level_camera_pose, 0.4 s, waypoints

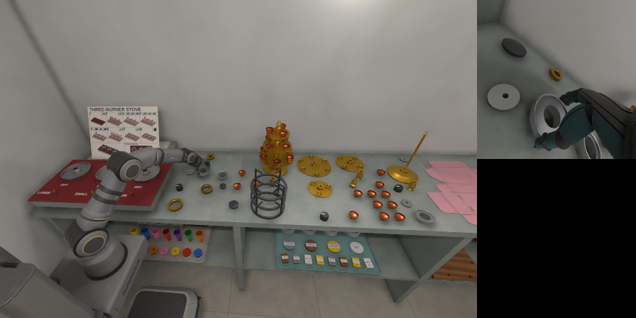R -236 786 906, -1 100 0, 47 1 89, 76, tips 15 5 105, 18 95 102, 5 92 106. Base. Camera 1678, -3 61 79, 100 4 0
R441696477499600500547501589076t500500500i500500500m500500500 B500500500

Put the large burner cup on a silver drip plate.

R433679476499600500543500591061t499514500i499494502m501492501
